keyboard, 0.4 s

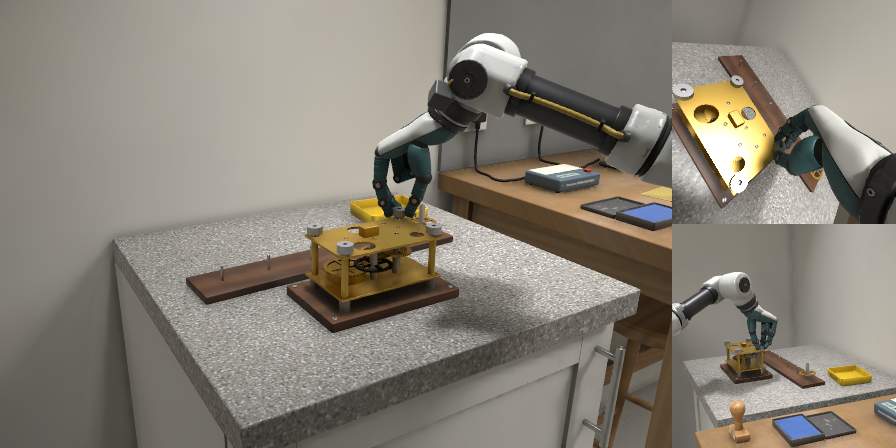R 93 251 807, 1 100 0, -85 1 53, 11, tips 15 34 124, 25 61 126, 5 58 125, -10 41 57, -22 42 51. Base. Camera 1227, 0 32 95, 100 0 0

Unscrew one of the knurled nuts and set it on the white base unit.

> w1 q38 x11
